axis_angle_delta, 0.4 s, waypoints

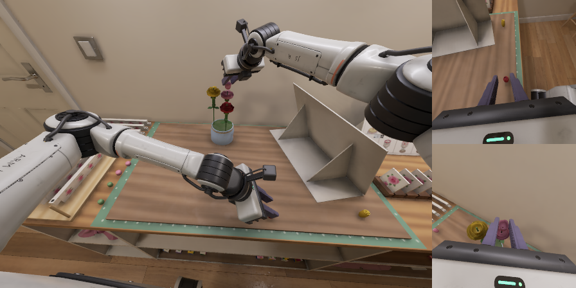R 770 53 292, 68 36 -64, 46 -89 0, 28. L 355 -123 85, 15 -62 -77, -97 -23 0, 34. Base. Camera 151 12 520, 71 11 -69, 15 -99 0

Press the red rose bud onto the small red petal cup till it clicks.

right position: 0.0 0.0 0.0; gripper: 2.0
left position: 0.0 -0.6 -1.3; rotation: -0.08 0.93 -0.37 0.5
base: 0.0 0.0 0.0
